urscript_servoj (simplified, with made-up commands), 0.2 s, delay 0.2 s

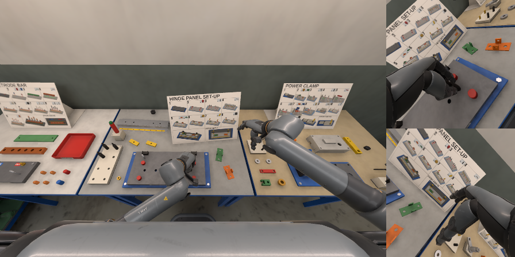R joints -4 65 -19 132 36 -59 34, 481 -264 190, 0 -1 -100, 97 26 -1, 96, tips 17 -13 122, 29 106 123, 6 107 125, -18 107 121. L joints -6 27 -56 122 -12 -66 43, 371 15 78, -2 -4 -100, -94 35 0, 9, tips 16 -33 124, 25 -60 126, 6 -57 124, -14 -43 56. Torso joints 817. Base. Head 0 52. Camera 125 0 715, 61 0 -79, 0 -100 0
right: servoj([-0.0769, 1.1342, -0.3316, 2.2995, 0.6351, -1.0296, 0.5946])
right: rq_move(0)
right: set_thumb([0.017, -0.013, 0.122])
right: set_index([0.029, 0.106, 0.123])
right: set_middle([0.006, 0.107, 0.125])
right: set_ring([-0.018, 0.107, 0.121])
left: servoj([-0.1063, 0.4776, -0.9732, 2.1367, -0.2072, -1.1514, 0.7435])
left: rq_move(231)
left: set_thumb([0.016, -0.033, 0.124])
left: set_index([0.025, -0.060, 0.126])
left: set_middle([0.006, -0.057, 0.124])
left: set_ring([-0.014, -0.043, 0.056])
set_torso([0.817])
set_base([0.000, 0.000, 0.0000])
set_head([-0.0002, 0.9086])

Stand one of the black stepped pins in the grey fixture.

right: set_index([0.029, 0.106, 0.124])
left: servoj([-0.1067, 0.4761, -0.9738, 2.1276, -0.2104, -1.1426, 0.7458])
left: rq_move(255)
left: set_thumb([0.019, -0.045, 0.121])
left: set_index([0.024, -0.051, 0.123])
left: set_middle([0.006, -0.054, 0.123])
left: set_ring([-0.013, -0.043, 0.056])
set_base([0.000, 0.000, -0.0002])
